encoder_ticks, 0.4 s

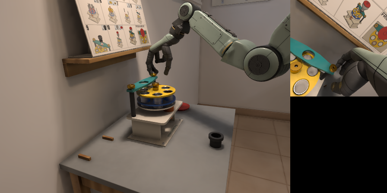R joints 46 29 96 16 -91 -21, 573 -404 226, 1 0 -100, 94 -34 1, 40, tips 19 29 149, 32 96 151, 8 80 149, -13 49 79. Torso joints 654. Camera 500 439 397, 17 -93 -32, -99 -15 -6
2570,2374,3146,2226,1016,1810,40,19,29,149,32,96,151,8,80,149,-13,49,79,654

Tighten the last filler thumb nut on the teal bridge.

2535,2389,3116,2202,1036,1836,35,19,34,149,30,94,150,8,78,150,-13,49,79,654
